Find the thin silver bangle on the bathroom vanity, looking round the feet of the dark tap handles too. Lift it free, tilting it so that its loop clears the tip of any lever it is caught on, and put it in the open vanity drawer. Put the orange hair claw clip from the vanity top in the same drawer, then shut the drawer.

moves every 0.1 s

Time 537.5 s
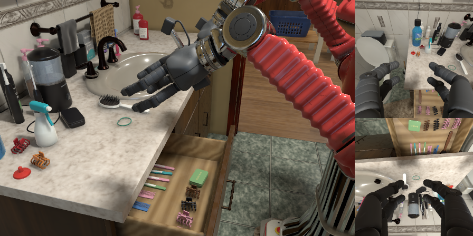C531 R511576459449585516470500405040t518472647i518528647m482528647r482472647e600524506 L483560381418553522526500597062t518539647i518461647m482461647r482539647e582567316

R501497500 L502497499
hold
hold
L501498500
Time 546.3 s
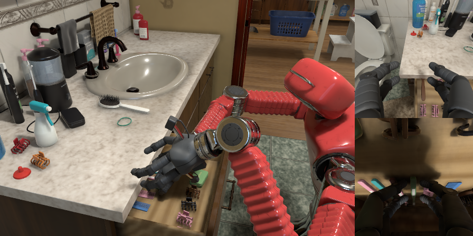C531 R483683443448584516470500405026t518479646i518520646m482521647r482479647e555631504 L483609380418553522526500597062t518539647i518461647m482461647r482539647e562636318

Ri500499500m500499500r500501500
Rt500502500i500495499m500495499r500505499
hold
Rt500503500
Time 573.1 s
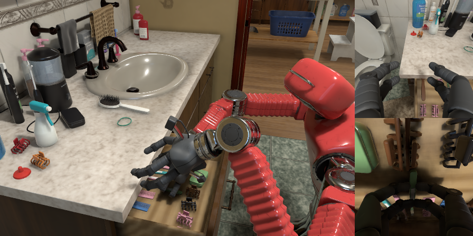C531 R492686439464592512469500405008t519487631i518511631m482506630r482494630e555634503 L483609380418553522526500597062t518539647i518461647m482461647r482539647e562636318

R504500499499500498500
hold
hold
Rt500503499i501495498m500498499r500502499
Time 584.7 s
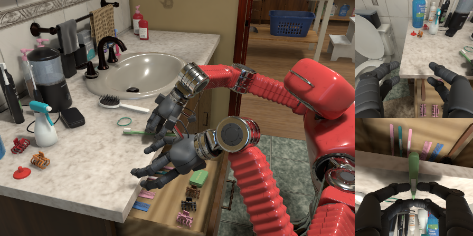C531 R479631450443582503495500400010t518487631i518513631m482505631r482493630e560609510 L483609380418553522526500597062t518539647i518461647m482461647r482539647e562636319

R502498500500503500500
R504500501500507501500
R505501500500510501500
R504502500500508501500
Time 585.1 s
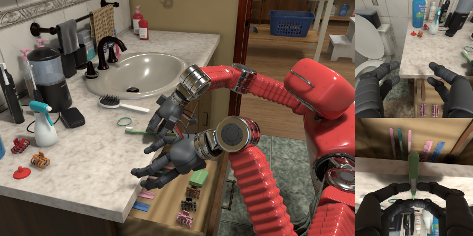C531 R480632451443581509485500401010t518487631i518513631m482505631r482493630e560609509 L483609380418553522526500597062t518539647i518461647m482461647r482539647e562636319

R502502500500504500500
R501503501
R501502500
R501502500
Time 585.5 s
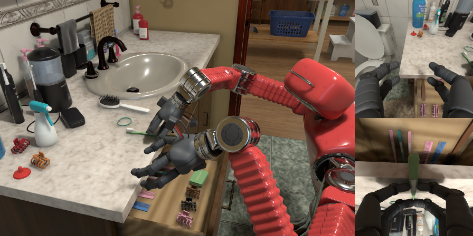C531 R480633451443581510483500401010t518487630i518513630m482505631r482493630e560610508 L483609380418553522526500597062t518539647i518461647m482461647r482539647e562636319

R501498500t500504498i501494497r500505497
Ri501494498
Ri501494498
Ri501494498
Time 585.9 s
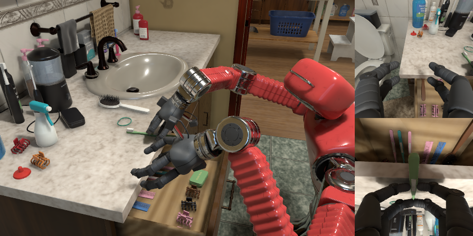C531 R480633451443582510483500401010t518487630i518513631m482505631r482493630e560610508 L483609380418553522526500597062t518539647i518461647m482461647r482539647e562636319

hold
hold
Rt500502500i500497499m500497499r500503499
Rt500500499i500499500m500499500r500501500
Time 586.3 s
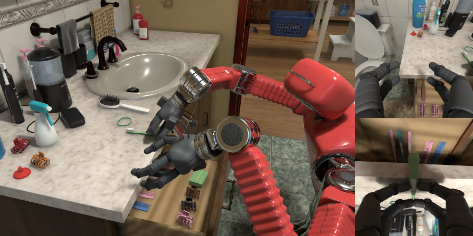C531 R480633451443582510483500401011t518487631i518513631m482505631r482493631e560610508 L483609380418553522526500597062t518539647i518461647m482461647r482539647e562636319

Rt500499500i500501500m500501500r500499500
hold
Rt500499499i500501499m500501499r500499499
Rt500499500i500502500m500501500r500499500
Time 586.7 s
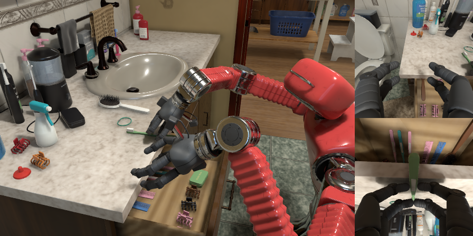C531 R480633451443582510483500401013t518485630i518514631m482506631r482491631e560610508 L483609380418553522526500597062t518539647i518461647m482461647r482539647e562636319

Rt500495500i500505500m500505500r500495500
Rt500492500i500508500m500512500r500489500
Rt500491501i500511500m500515500r500487500
Rt500495501i500508500m500512500
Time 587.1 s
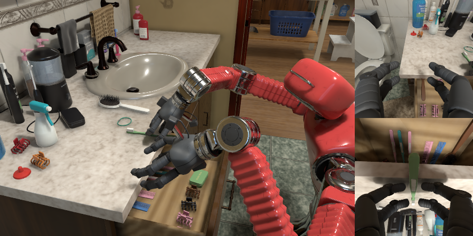C531 R480633451443581510483500401030t518477630i518523630m482518631r482481631e560610508 L483609380418553522526500597062t518539647i518461647m482461647r482539647e562636319

Rt500499500
Ri500501500
hold
Ri500499500
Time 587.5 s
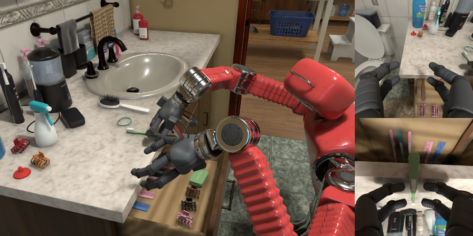C531 R480633451443582510483500401033t518477630i518526630m482523631r482477631e560610508 L483609380418553522526500597062t518539647i518461647m482461647r482539647e562636319

hold
hold
hold
R501497500
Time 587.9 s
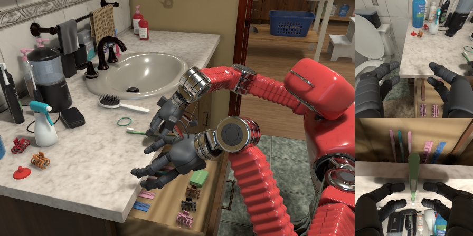C531 R480633451443582510483500401032t518477630i518525630m482523631r482477631e560610508 L483609380418553522526500597062t518539647i518461647m482461647r482539647e562636319

R503496499
R506494498501500502500
R509493498501500505500i500499500
R512493498502500509500i500498500
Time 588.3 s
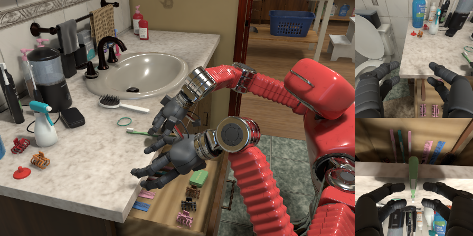C531 R483631450439578511483500401032t518477630i518524630m482523631r482477631e560609510 L483609380418553522526500597062t518539647i518461647m482461647r482539647e562636319

R515494497502500512500
R516496497503500515500
R514498498504500517500
R513499498504500517500
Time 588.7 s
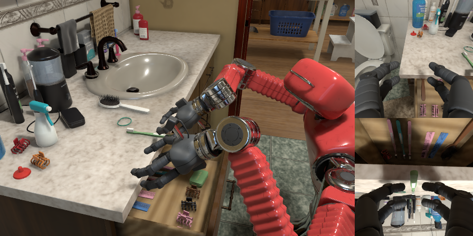C531 R488630449424564513483500401030t518477630i518523630m482523631r482477631e561607517 L483609380418553522526500597062t518539647i518461647m482461647r482539647e562636319

R511499498503501517500
R510500498503500517500e502496504
R509501498503500517500
R509500499503500517500
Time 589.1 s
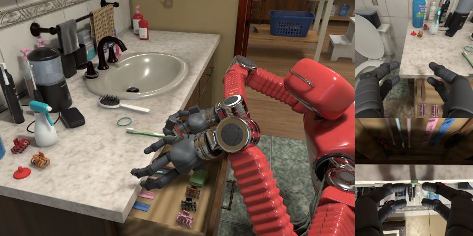C531 R491630449411542516483500402030t518477630i518523630m482523631r482477631e562606519 L483609380418553522526500597062t518539647i518461647m482461647r482539647e562636319

R509501498503500517500
R509500498503500515500
R507500498502500512500
R505500499502500509500
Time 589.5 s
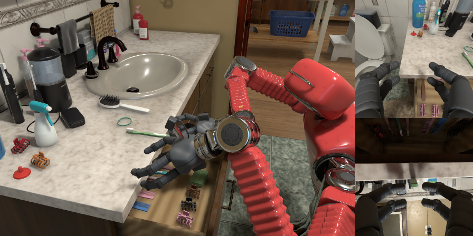C531 R495630448403519517483500402030t518477630i518523630m482523631r482477631e562606519 L483609380418553522526500597062t518539647i518461647m482461647r482539647e562636319

R503500500501500505500
hold
R501498500500500501500
hold
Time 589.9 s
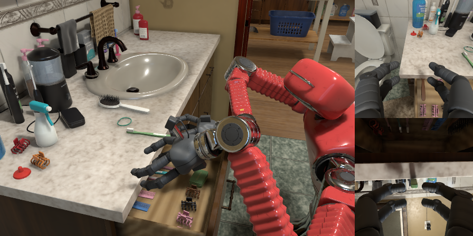C531 R495630448403515517483500401030t518477630i518523630m482523631r482477631e562607518 L483609380418553522526500597062t518539647i518461647m482461647r482539647e562636319

hold
Rt500498502i500502502m500502502r500498502
Rt500489510i500513511m500513510r500487510
Rt500470517i500531517m500531517r500469517
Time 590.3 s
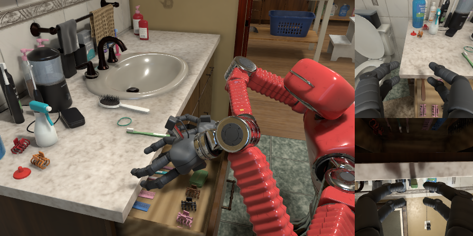C531 R495630448403515517483500401045t518470637i518531638m482530638r482470637e562607518 L483609380418553522526500597062t518539647i518461647m482461647r482539647e562636319

Rt500459514i500539514m500539514r500461514
Rt500462505i500533506m500534506r500466506
Ri500523499m500523499r500477499
hold
